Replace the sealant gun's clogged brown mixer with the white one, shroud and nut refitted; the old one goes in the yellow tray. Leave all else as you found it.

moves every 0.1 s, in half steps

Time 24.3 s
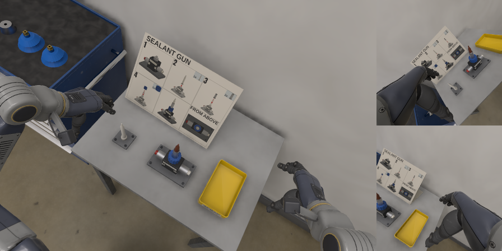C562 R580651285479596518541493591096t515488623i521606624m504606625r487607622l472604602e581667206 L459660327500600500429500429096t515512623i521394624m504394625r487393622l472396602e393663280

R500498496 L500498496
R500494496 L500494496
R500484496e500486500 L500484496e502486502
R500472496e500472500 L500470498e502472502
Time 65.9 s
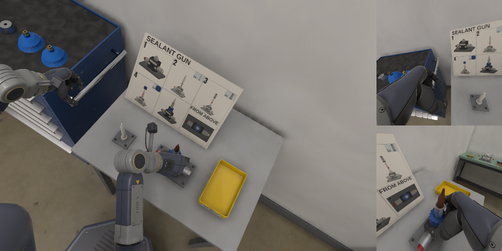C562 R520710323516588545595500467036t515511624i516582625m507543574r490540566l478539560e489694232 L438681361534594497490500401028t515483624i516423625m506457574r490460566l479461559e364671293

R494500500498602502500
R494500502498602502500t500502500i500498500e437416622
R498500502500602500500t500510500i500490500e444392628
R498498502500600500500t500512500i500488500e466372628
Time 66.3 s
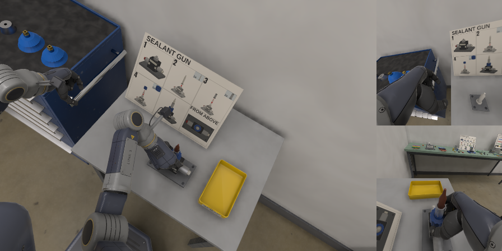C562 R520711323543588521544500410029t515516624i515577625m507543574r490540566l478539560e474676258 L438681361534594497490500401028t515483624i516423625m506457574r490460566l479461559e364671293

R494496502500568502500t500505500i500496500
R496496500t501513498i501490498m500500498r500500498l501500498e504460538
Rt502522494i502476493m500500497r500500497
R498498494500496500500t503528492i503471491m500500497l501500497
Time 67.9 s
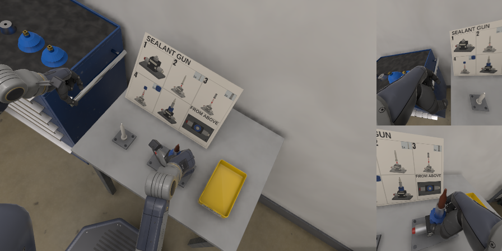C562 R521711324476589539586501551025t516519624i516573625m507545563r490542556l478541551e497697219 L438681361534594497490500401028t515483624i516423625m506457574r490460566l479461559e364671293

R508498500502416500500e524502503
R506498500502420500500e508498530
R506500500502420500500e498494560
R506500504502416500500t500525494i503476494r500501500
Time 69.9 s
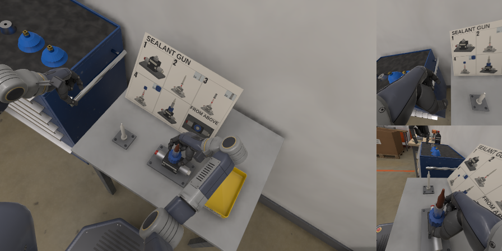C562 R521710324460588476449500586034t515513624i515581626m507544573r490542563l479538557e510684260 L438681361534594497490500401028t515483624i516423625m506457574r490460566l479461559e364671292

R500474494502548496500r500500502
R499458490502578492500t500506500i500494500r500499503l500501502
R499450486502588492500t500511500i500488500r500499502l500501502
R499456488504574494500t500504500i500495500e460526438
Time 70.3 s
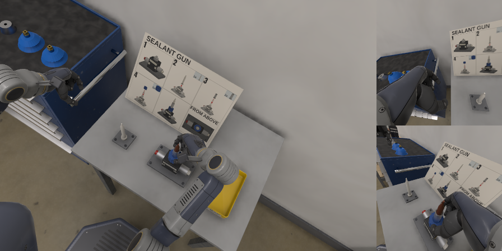C562 R521701324459591501503500600023t515520625i515573626m507543574r490541566l479539559e501691247 L438681361534594497490500401028t515483624i516423625m506457574r490460566l479461559e364671292

R500476494502540498500t500504500i500494500
R502494500500512500500t500503500i500494500
hold
Rt500505500i500493500
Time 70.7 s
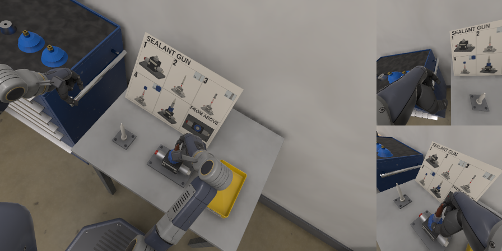C562 R521700324459591506514500599017t515523625i515567626m507543574r490541566l478539560e498692243 L438681361534594497490500401028t515483624i516423625m506457574r490460566l479461559e364671293

Rt500505500i500493500
Rt500505500i500493500
Rt500505500i501493500
Rt500506500i501497500
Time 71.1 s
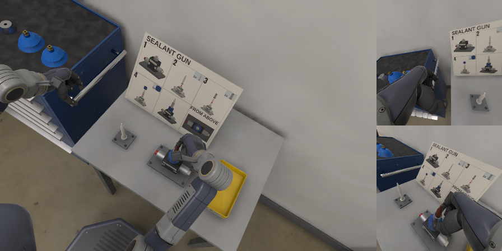C562 R521699324460591506514500599010t515527625i515561627m507543574r490541566l478539560e498692243 L438681361534594497490500401028t515483624i516423625m506457574r490460566l479461559e364671292

Rt500506499i501493498
Rt501511497i502487495m500500497r500500497l501500498
Rt501516495i503481493
R500498496i503483494m500500497r500500497l501500497
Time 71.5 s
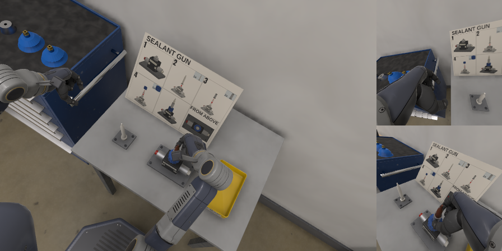C562 R521700324459591506514500599009t515528625i516559626m507544571r490540564l479539558e498692244 L438681361534594497490500401028t515483624i516423625m506457574r490460566l479461559e364671292

R500492496t502518495i503483494m500500497r500500497l501500497
R500488496m500500497
R502490498t502516495i502484494m500500497r500500497l500500498
R502494498t502511497i501489496m500500497r500500497l500500498
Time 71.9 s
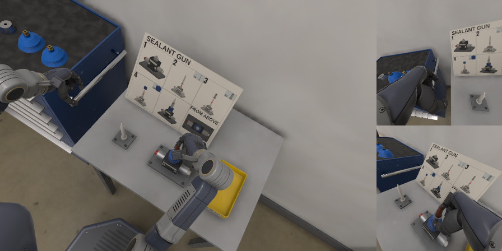C562 R521698324460591506514500599008t515528625i517560626m507544568r490540561l479539555e498692244 L438681361534594497490500401028t515483624i516423625m506457574r490460566l479461559e364671292

R500494498t502509498i500490497m500500497l500500498
R500492496t502511497i501488496m500500497r500501497l500501498
R500490496t502513497i501487496m500500497l500501498
Rt502515496i502485495m500501498
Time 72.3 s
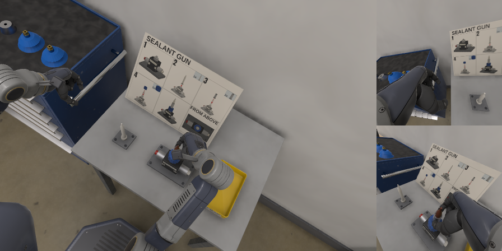C562 R521697324460591506514500599009t515528625i515560626m507544565r490541558l479540553e498692245 L438681361534594497490500401028t515483624i516423625m506457574r490460566l479461559e364671292

R502494498t503516495i503484494m500501498r500501499l500501499
Rt503518495i503482494l500501499
Rr500501499
Rr499501499l500501499
hold
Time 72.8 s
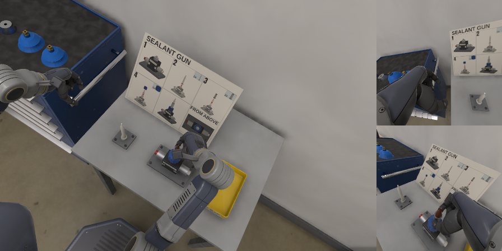C562 R521697324460591506514500599009t516528625i515560626m507545563r490542556l478542551e498691245 L438681361534594497490500401028t515483624i516423625m506457574r490460566l479461559e364671292

hold
R500468496
R500436496
R502418498
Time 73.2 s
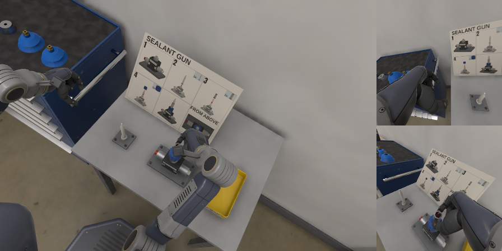C562 R521688324460591506514500599009t516528625i515559626m507545563r489542556l478542551e498690249 L438681361534594497490500401028t515483624i516423625m506457574r490460566l479461559e364671292

R502414498
R502414498
R502416496
R502432494
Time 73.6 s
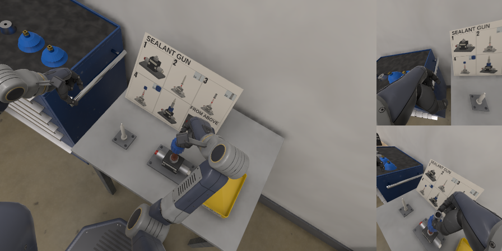C562 R521669324460591506514500599009t516528625i515560626m507545563r489542556l478542551e500682262 L438681361534594497490500401028t515483624i516423625m506457574r490460566l479461559e364671292

R502446496e524478529
R502452498502500500500e562496506
R503460490502502500500e601510484
R511484455500506500500e611528449
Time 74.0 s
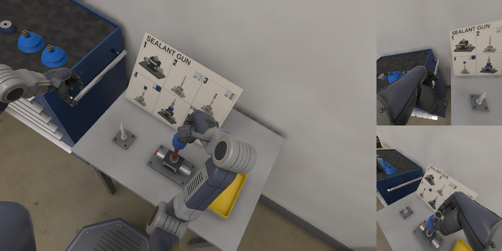C562 R522660322461592507515499599009t516528625i515560626m507545563r489542556l478542551e513680264 L438681361534594497490500401028t515483624i516423625m506457574r490460566l479461559e364671292

R515506421498512500500e593538420
R512530409500516502500e540546409
R509552415500518502500
R500574438500516502500
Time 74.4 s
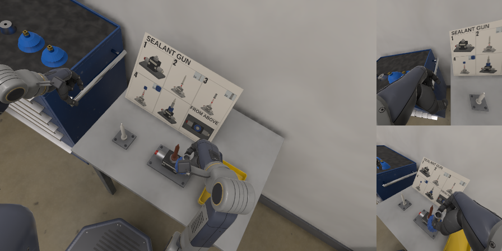C562 R524667306462592511526499597009t516528625i515560626m507545563r489542556l478542551e523690246 L438681361534594497490500401028t515483624i516423625m506457574r490460566l479461559e364671292

R494588462500516502500
R491596479500516500500
R491598483500516500500
R491600483500516500500
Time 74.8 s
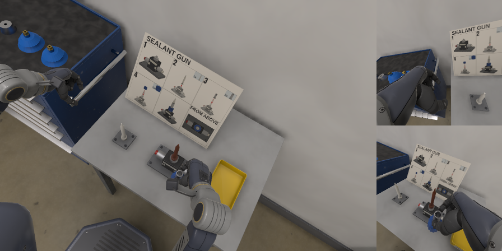C562 R522691301462591516539500592009t516528625i515560626m507545563r489542556l478542551e509697220 L438681361534594497490500401028t515483624i516423625m506457574r490460566l479461559e364671292

R491598483500514500500
R489598483500514498500t501517495i503482493r500501500
R489594485500516498500
R493576486500512500500
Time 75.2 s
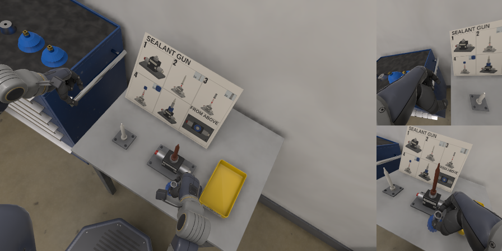C562 R520712297465592519549500587009t515528625i516559626m507545563r490543556l478542551e499695199 L438681361534594497490500401028t515483624i516423625m506457574r490460566l479461559e364671292

R495556490502508500500
R498540496
R500530496
R500526496
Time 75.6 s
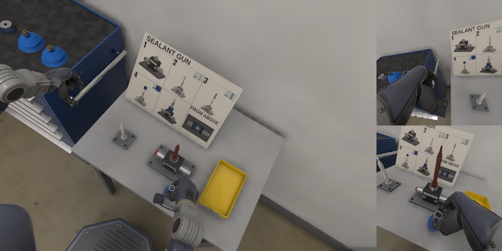C562 R520721297465591521551500586009t515528625i516559626m507545563r490543556l478542551e496693193 L438681361534594497490500401028t515483624i516423625m506457574r490460566l479461559e364671293

R500528496
R500528498
R500528498t501513497i502486496
R500516498500502500500t501504499i501495499
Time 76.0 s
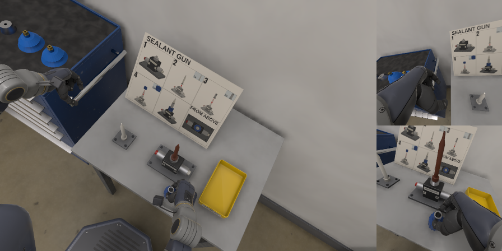C562 R519728297465591521551500586009t515528625i515560626m507545563r490543556l478542551e495693192 L438681361534594497490500401028t515483624i516423625m506457574r490460566l479461559e364671292

Rt500499500i500501500
R502500498500502500500t500498500i500502500
Rt500497500i499503500
Rt500496500i499504500
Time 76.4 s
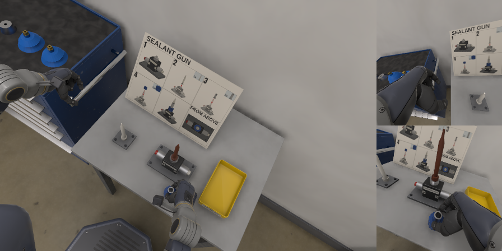C562 R520728297466591521552500585014t515525625i515562626m507545563r490543556l478542551e495692192 L438681361534594497490500401028t515483624i516423625m506457574r490460566l479461559e364671293

Rt500491499i499512499m500499505r500498503l501498504
Rt500494500i500510499m500499504r500499503l500499503
Rt500499500m499499508r500498507l501498506
Rm499500506r500500504
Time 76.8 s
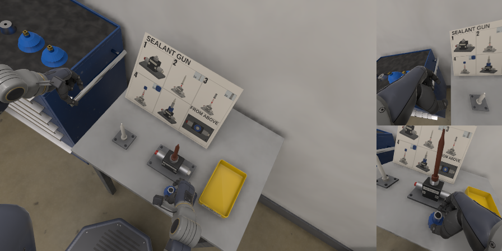C562 R520728297466591521552500585024t515519625i515572625m506543569r490541561l478540555e495692192 L438681361534594497490500401028t515483624i516423625m506457574r490460566l479461559e364671293

R500496496m500500506r500500504l500500503
R500488496m500500502r500500502l500500502
R502476496i500499500m500500502r500500502
R506458496
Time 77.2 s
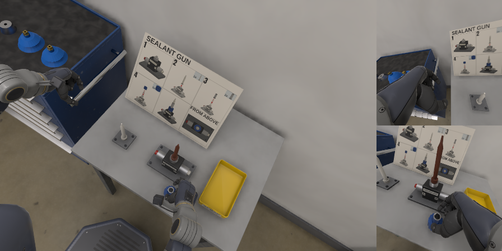C562 R520724297466591521552500585022t515521625i515573625m506543573r490541564l478539558e495693192 L438681361534594497490500401028t515483624i516423625m506457574r490460566l479461559e364671293

R512442495500498500500t500502500i500498500r500499502l501500502 L508506494500498500500t500495501i500504501
R518430501500494498500t500507499i500494499r500499501l501500501 L523522487
R527424508498490496500t500502500i500498500r500499501 L537538480500496502500t500495500
R535418518496484496500t500507499i500493499m500500499r500500499l500500499 L545546477500494502500t500499500i500502500
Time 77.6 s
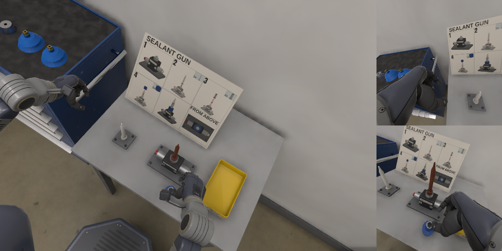C562 R524708298466592518547499588016t515525624i515569625m506543574r490540566l479539559e499695200 L443687358534594497492500400021t515478625i516427626m506457574r490460566l479461559e367674292

R536418528496482496500t500501500i500499500m500500501r500500501l500499500 L549550477t500494499i500507499m500500499r500500499e528528492
R532420538498482494500t500499500i499500500 L549552477500496502500t500499500i500503500m500499500r500500499e528526492
R523428549498486496500i500502500r500500501l500500501 L547552477500494502500t500496499i500505499m500500499e531528490
R508440562498492498500 L547550475500494500500t499501500i499500500m500500501r500500501
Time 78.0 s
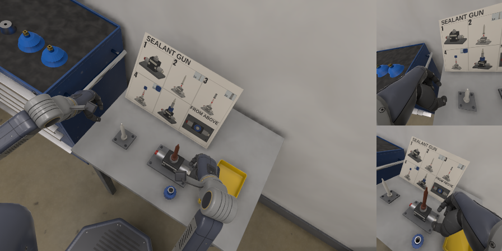C562 R530693306467594513537500593016t515525624i515569625m506543574r490540566l478539559e511697224 L453698355533594498496500400017t515475624i516431625m506456574r490460566l479461559e374681290

R496456566 L545548475500496500500
R492468561 L541544477500496502500
R493478547 L531534482t500501500
R495488522 L515516489
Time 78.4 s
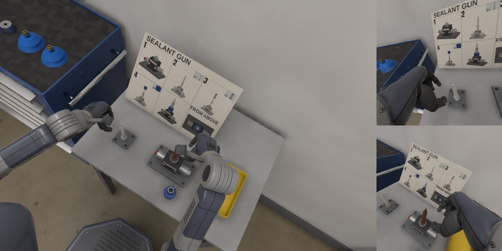C562 R529685320468594512536501593017t515524624i515569625m506543575r490540566l478539560e517693239 L462708350532595499498500400017t515476624i515431625m506457574r490460566l479461559e380686287

hold
hold
hold
L500500498
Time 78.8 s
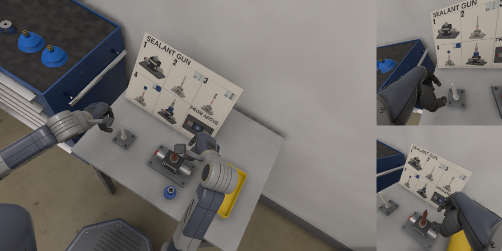C562 R529685320468594512536500593017t515524624i515569625m506543575r490540566l478539560e518693239 L462708350532595499498500400017t515476624i515431625m506457574r490460566l479461559e380686287

hold
hold
R490514503t500503500 L510514497t500498500i500503500
R480530505t500504500i500497500 L522528497t500496500i500504500
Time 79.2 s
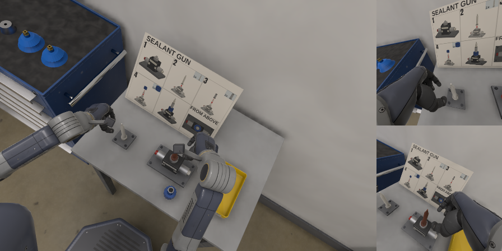C562 R528688321468594512536500593016t515526624i515569625m506543575r490540566l478539560e517693239 L464710350532595499498499400016t515475624i515432625m506457574r490460567l479461559e381686287

R474536506500498500500t500504500 L528532496i500504500
R474534508 L526534496t500499500
R476534507i499500500 L526534496t501495499i501506498m500500499r500500498
R478530505502500498500t500506499i500496499m500500498r500500498l501500499 L524530497t501500500i500502500m500499500r500500499
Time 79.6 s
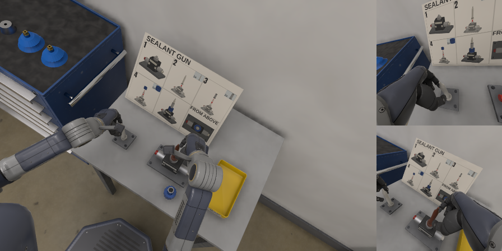C562 R522695323468594512535500594011t515529624i515567625m506543574r490540566l478539560e514695234 L470718350532595499498499400009t515471624i516437625m506457574r490460566l479461559e385689286

R486518503t500501500i499500500m500501500r500500499l501500500 L514516497t501495499i501505499m500500499r500500499
R496506500500500500500t500505499i501495499m500500499r500500499l501500499 Lt501493498i501508498m500500497r500500497l500500498
R500498498t500497501i500500501m500500501r500500501l500500501 Lt499501501i499498501m500500501r500500501l500500501
Rt500502500i500499500l500500499 Lt499501501i499500501m500500501r500500501l500500501
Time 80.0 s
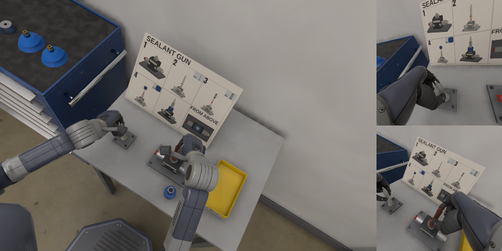C562 R521697324468594512535500594007t515532624i516564625m506543574r490540565l479539559e513696232 L471719350532595499498500400004t516468623i516441624m506456572r490460564l479461558e387689286

Rt499500501i499500501l500500501 Lt500501500i500499500
Rt500504500i500496500 Lt500492498i501509497m500500498r500499498l500499498
Rt500504500 Lt501487497i502512496m500500497r500500497l501500497
Rt500505500i501495500 Lt499502501i499497501m500500501r500500501l501500500
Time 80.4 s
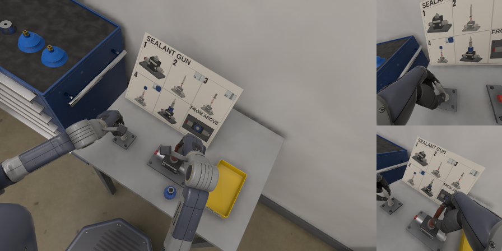C562 R521697324468594512535500594003t515534624i515561625m506543574r490540566l479539560e513696232 L471719350532595499498500400002t515467623i516442624m506456572r490460564l479461557e387689286

Rt500504500i501496500 Lt500499500i500499500m500500501r500500501
Rt500502499i500497499l500500499 Lt501494498i501505498m500500499r500499499l500499499
Rt501506497i501493497m500500498r500500498l500500498 Lt501490497i501510497m500500497r500500497l500500497
Rt501511496i501490496m500500497r500500497l501500497 Li501509497m500500497r500500497
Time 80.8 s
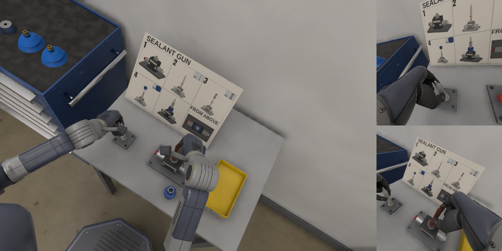C562 R521697324468594512535500594002t515535624i516560625m506543573r490540565l479539559e513696232 L471719350532595499498500400002t515466623i516442624m507456571r490459563l479461557e386689286

Lt501491497m500500497r500500497l501499498
Rm500500497r500500497l501501497 Lt501490497i501509497m500500497r500500497l501499498
Rm500500497r500500497 Lm500500497l501499498
Ri502490497m500500497l500500498 Lm500500497r500500497l500500498
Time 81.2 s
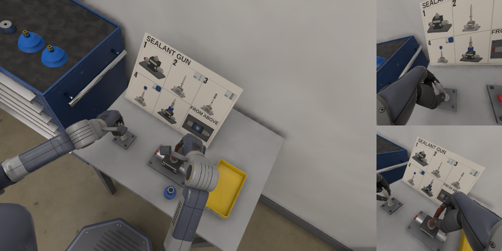C562 R521697324468594512535500594001t515536624i516559625m506544570r490540562l479540555e513696232 L471719350532595499498500400002t515466623i516442624m507456568r490460560l479460554e386689286

Rt501511496m500500497r500500497l500500498
Rm500500497l500500498 Lm500500497r500499497l500500498
R500496498m500500497r500501497l500501498 L500496498
R500476498m500500497r500501497l500501498 L500476498m500500497l500499499
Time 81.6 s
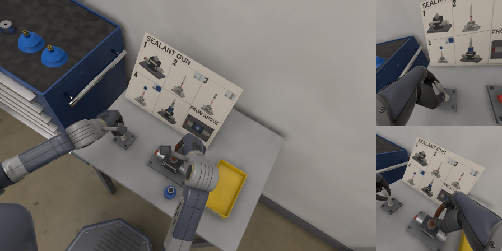C562 R521697324468594512535500594001t515536624i516560625m507544567r490540559l479540553e513696232 L471719350532595499498500400002t515466623i516442624m507456565r491459557l479460552e387689286

R502456496 L502456496m500499498r499499499l500499499
R515458491502492496500m500501498r500501498l500501498 L506448494e511500519
R535470488501482490500 L513444491e518500527
R551494483501476486500 L533440484502498500500e535502540
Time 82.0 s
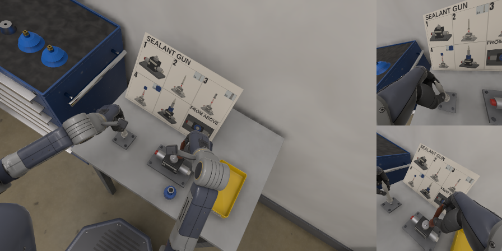C562 R526689322472595510527497596001t515536624i516560625m507545564r490542556l478542551e516694238 L473707349532595499499500400003t515466623i516442624m507455563r490458556l478459551e389689290

R561514478501472482500i501489496m500501499r499502499 L554438473e550498559
R565522476501470482500 L564436468500500500500e557488579
R565522476501470482500 L570438466500502500500e563476586
R563522478503470482500 L576448459500504498500e569472578
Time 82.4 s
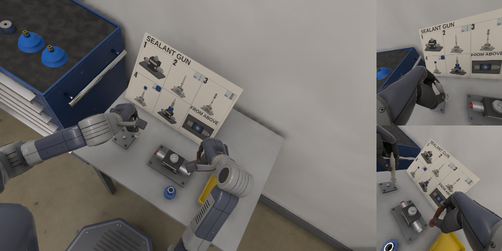C562 R539693318482598506507495600002t515536624i516559625m507545563r490543556l478542551e520693237 L485695344532595500499500400003t515466623i516442624m507455563r490458556l478459551e402687306

R563522478503470482500 L579462455500508498500e572472564
R563522476501470480500 L579478453500510500500e571476548
R563522476501468480500 L579490451502512500500e568478532
R563522476503468480500 L579500451500514500500e563482522
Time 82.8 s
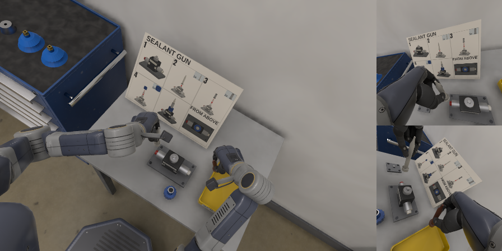C562 R556699313497600505479494598002t515536624i516559625m507545563r490543556l478542551e525692237 L506689333532595498491501400003t515466623i516442624m507455563r490458556l478459551e417681317

R561522476503470482500 L577502453500514498500e561482516
R561522476501470482500 L568502458500514498500
R561522478501470480500 L554502465500512500500
R559522478503470480500 L529500480
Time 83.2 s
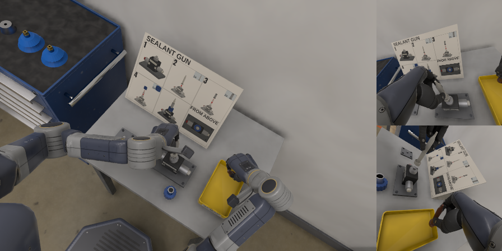C562 R570704308510599508456497590002t515536624i516559625m507545563r490543556l478542551e530691238 L520690324532595494482500402003t515466623i516442624m507455563r490458556l478459551e430678319

R553518479501474484500 L508498494
R529510486501484490500
hold
L496500498
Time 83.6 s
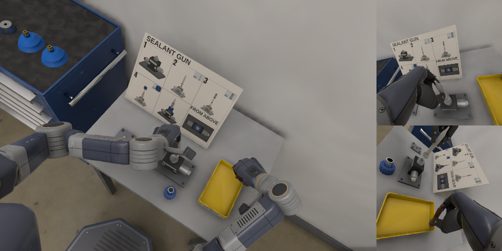C562 R577706306515598510448499585002t515536624i516559625m507545563r490543556l478542551e534689237 L520690324532595494482500402003t515466623i516442624m507455563r490458556l478459551e431677319

hold
hold
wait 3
R496498500 L496498500
hold
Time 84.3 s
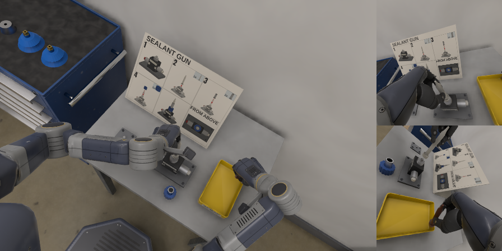C562 R576706306515598510448499585002t515536624i516559625m507545563r490543556l478542551e534690237 L520690324532595494482500402003t515466623i516442624m507455563r490458556l478459551e431678319

L496498500
hold
hold
R496520498 L496508496502500498500
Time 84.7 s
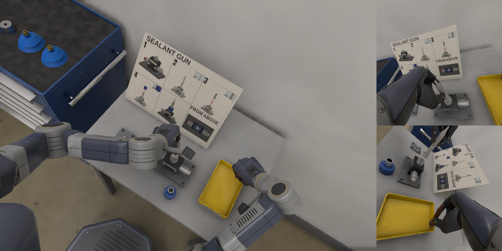C562 R576706306515598510448499585002t515536624i516559625m507545563r490543556l478542551e534690237 L520690324532595494482500402003t515466623i516442624m507455563r490458556l478459551e431678319

R496544496 L496516496504500498500
R494552496498500500500 L496516496
R494550496 L498512498
R490544495502500498500 L498512498
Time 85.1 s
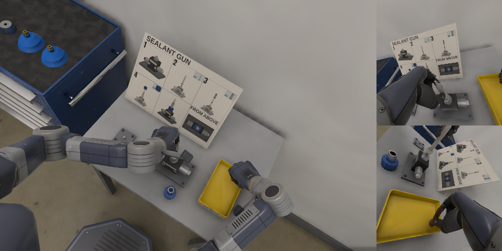C562 R575717306514599509448500585002t515536624i516559625m507545563r490543556l478542551e530691235 L519693324533594496482502402003t515466623i516442624m507455563r490458556l478459551e429680318

R483534489502500496500 L498512498
R477524485504500494500 L498510498
R473520484503500492500 L498510498
R473522484503500492500
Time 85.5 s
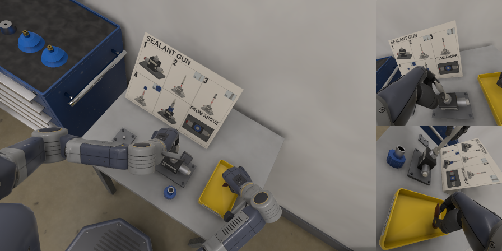C562 R571724303519598511448500585002t515536624i516559625m507545563r490543556l478542551e524695230 L519696324533594496482502402003t515466623i516442624m507455563r490458556l478459551e428681316

R475526486504500494500
R479528487506500494500t503511497
R481528489506500494500
R483530489504500494500
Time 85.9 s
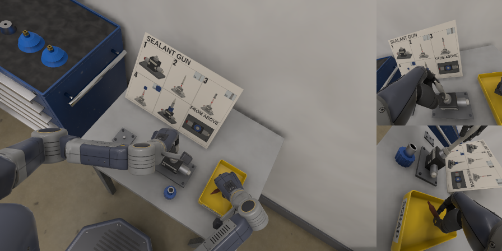C562 R567730301524596514448500585001t516536624i516559625m507545563r490543556l478542551e516697224 L519696324533594496482502402003t515466623i516442624m507455563r490458556l478459551e428681316

R485530491504500494500t501508498i501492498
R492518495t498496501i499504502m500500502r500499502l500499501
R496506498500502498500t498488502i498510502m500501504l501498503
Rt499487502i499512502l501498503
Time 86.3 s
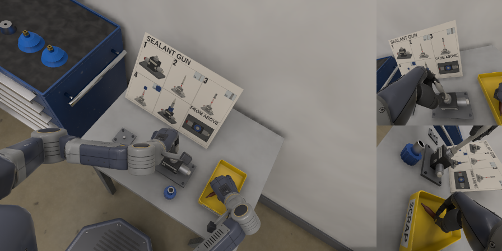C562 R565733300527595516448500586000t516540623i516555624m507545564r490543557l478541551e513697221 L519696324533594496482502402003t515466623i516442624m507455563r490458556l478459551e428681316

Rt500485501i499512500m500498505r500500502l501498503
Ri500507500m500499503r501497504l500499504
Rt500495500m500499503r500498506
Rm499500502r500499505l501500503
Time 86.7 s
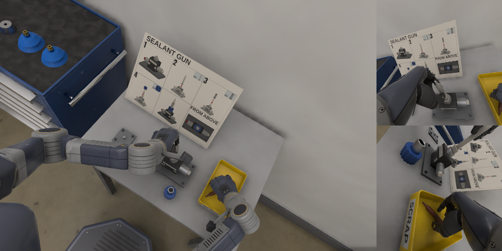C562 R566734300527595515449501586017t515525624i515568625m507545569r490541560l478539556e513697221 L520696324533594496482502402003t515466623i516442624m507455563r490458556l478459551e428681316

Rm499500502l501500502
Rm500500502r500500502l501500502
Rm500500502r500500502 L498502500
Rm500500502 L498504500t501493498i501507498r500499499l500499500
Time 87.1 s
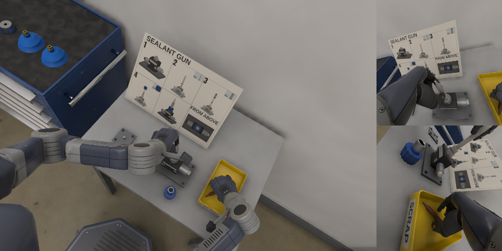C562 R566734300527595515449501586018t515524624i516569625m506544572r490540565l479539559e513697221 L519697324533594496482502402003t515466623i516442624m507455563r490458556l478459551e427681316

L498504498t500498499i500502499r500499500l500499500e498496506
R498498498m500500502l500500501 Lt500501500i500499500r500501500l500501500e498496506
Lt500502500i500498500r500501500l500501500
Rm500499501 Lt500503500i500497500
